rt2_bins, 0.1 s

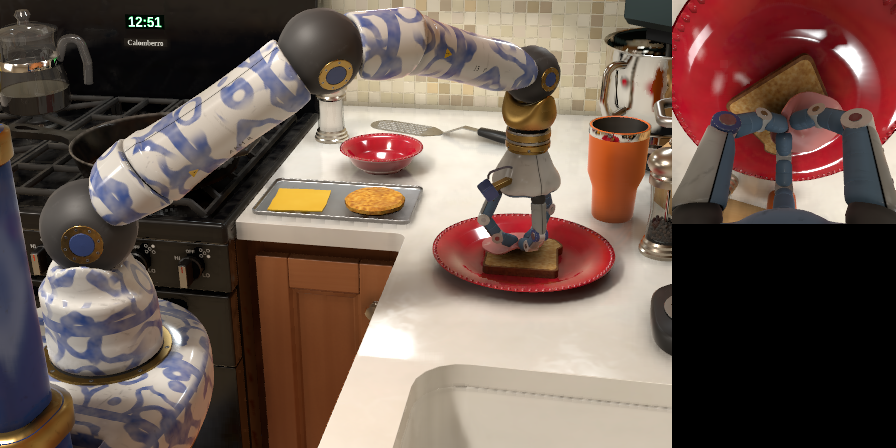R 429 -453 943, 0 0 -100, 82 57 -1, 6, tips 0 -4 133, 12 8 132, -13 8 131. Base. Camera -820 -628 1539, 86 31 -41, 33 -94 -3

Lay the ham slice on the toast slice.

0 123 124 127 128 128 128 255 128 128 128 128 128 128 128 128 128 128 128 128
